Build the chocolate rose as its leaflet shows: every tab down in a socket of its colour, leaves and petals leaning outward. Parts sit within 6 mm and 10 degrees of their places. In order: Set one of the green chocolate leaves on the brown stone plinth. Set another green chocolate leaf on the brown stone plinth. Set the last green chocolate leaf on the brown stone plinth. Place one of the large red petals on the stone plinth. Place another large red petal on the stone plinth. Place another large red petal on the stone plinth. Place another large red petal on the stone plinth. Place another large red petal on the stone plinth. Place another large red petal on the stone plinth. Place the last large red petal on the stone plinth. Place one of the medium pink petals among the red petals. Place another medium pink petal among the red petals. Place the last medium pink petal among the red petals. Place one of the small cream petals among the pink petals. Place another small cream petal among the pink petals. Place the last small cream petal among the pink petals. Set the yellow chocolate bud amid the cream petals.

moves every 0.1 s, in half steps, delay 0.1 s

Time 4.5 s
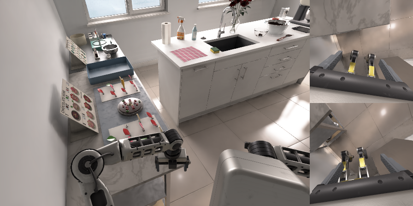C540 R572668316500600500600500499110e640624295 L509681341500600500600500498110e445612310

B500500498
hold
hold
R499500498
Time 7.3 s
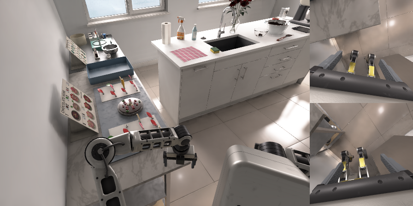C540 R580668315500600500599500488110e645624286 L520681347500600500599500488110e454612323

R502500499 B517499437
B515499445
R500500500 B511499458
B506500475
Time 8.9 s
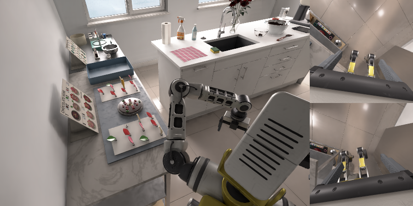C540 R631668332500600500581500442110e675625276 L594681389500600500581500442110e524612400

L499500498 B541498466
L497500499 B529499475
B517500486
R497498499 L496498500
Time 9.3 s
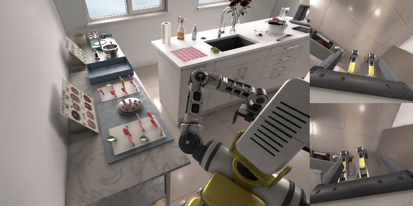C540 R646668338500600500575500433110e684625277 L615681398500600500575500433110e547612417

B503500504
B507500509
B514500514
B520500518
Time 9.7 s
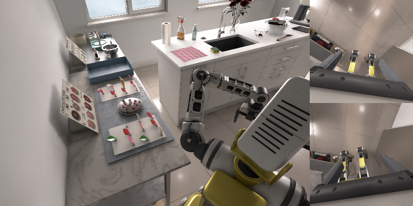C540 R647668340500600500575500434110e685625280 L616681400500600500575500434110e548612419

B524500523
B529501528
B533501533
R499500503 B537502538
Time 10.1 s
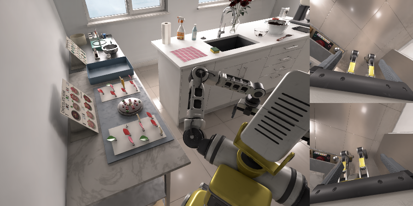C540 R652668353500600500579500439110e694625296 L617681411500600500579500439110e547612425

B541502542
L498500501 B546502546
B550502550
B553502553
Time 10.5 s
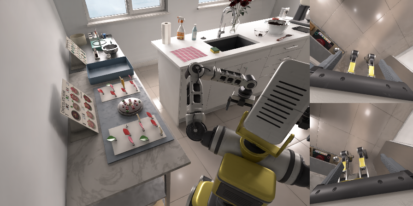C540 R657668377500600500586500449110e706624326 L615681430500600500586500449110e544612436

B556503557
B560503560
R499500503 B563504564
B566504566
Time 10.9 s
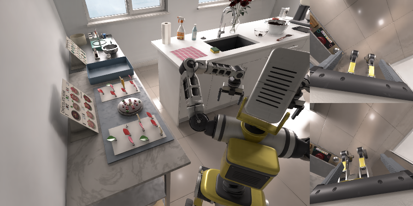C540 R659668411500600500593500464110e716624368 L609681456500600500593500464110e538612449

B568504568
B570504570
B571505573
B573506574
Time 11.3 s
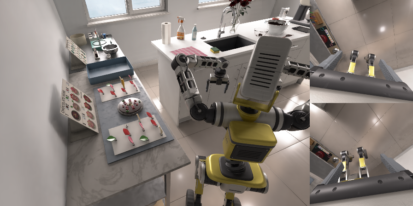C540 R654668452500600500599500484110e719624421 L596681485500600500599500484110e528612464

B574505575
B575505576
B575505576
B575506576
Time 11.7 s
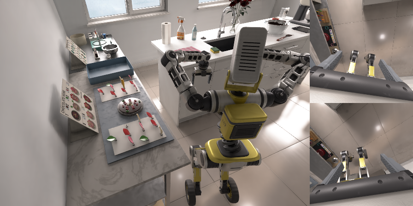C540 R639668494500600500600500507110e709624479 L575681514500600500600500507110e513612478

B575505576
B575505576
B574505575
B573505573
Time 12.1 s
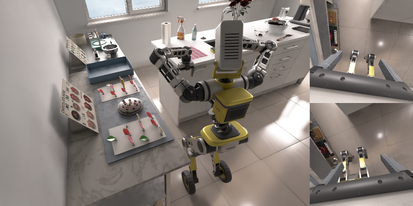C540 R615668532500600500596500529110e686624533 L547681537500600500596500529110e496612488

B571505572
B569504570
B567504568
B565504565
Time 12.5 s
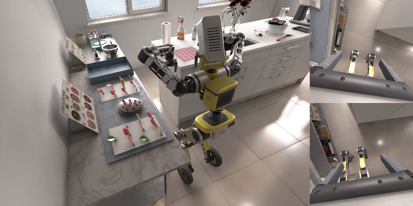C540 R584668563500600500587500549110e653624579 L517681552500600500587500549110e478612494

R500500500 B562504562
B559503560
B555503557
B552502553
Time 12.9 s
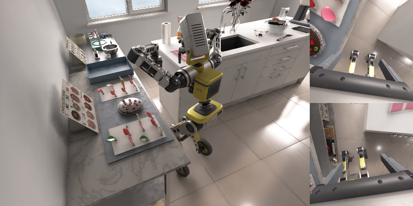C540 R552668583500600500576500565110e617624612 L489681560500600500576500565110e461612495

B548502548
B544502544
B540502541
B536501537
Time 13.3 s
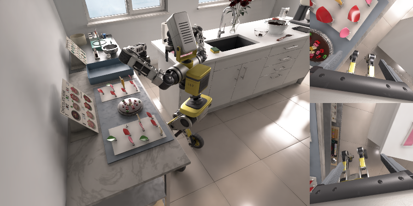C540 R525668595500600500566500575110e585624633 L466681563500600500566500575110e448612494

B532501532
B527500527
R502500499 B522500522
B517500517
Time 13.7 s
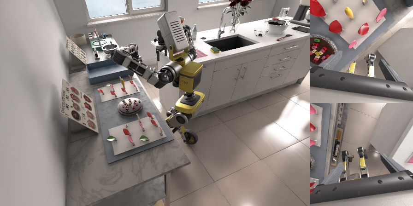C540 R506668600500600500558500582110e562624644 L450681563500600500558500582110e439612492

L503500501 B512500512
B507500507
hold
hold
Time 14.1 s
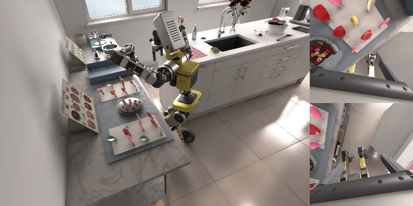C540 R499668602500600500555500584110e553624648 L444681562500600500555500584110e436612492

hold
B501500504
B501500511
B501500521
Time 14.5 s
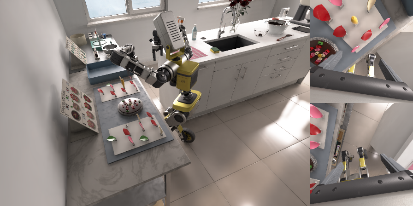C540 R499668602500600500555500584110e553624648 L444681562500600500555500584110e436612492

B500500531
L499500498 B500500540
R499500498 B501500549
B501500557
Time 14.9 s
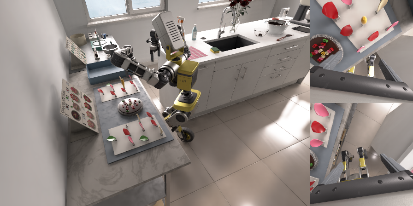C540 R492668598500600500547500588110e542624649 L441681554500600500547500588110e439612483

R497500499 B501500564
B501500569
B501500574
L499500498 B501500577
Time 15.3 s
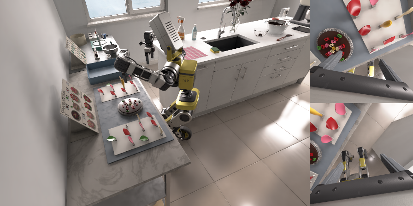C540 R479668588500600500530500596110e518624648 L438681535500600500530500596110e449612465

B501500580
B501500581
B501500581
B501500580
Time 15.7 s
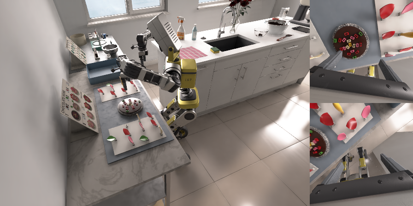C540 R466668573500600500506500600110e490624640 L438681511500600500506500600110e465612446

B501500577
B501500573
B501500568
B501500561
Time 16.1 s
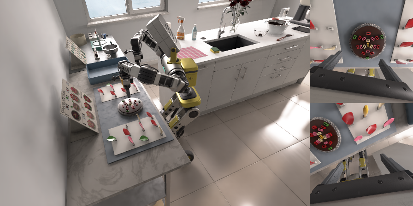C540 R456668555500600500483500599110e464624626 L444681489500600500483500599110e486612431

B501500554
L501500502 B501500546
B501500538
L499500503 B501500528
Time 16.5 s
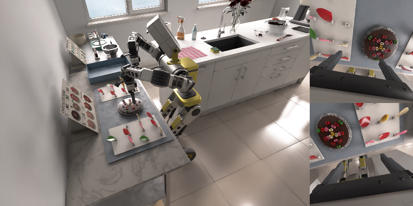C540 R453668541500600500467500594110e449624612 L451681473500600500467500594110e502612424

R501500502 B500500519
hold
R501500502
hold
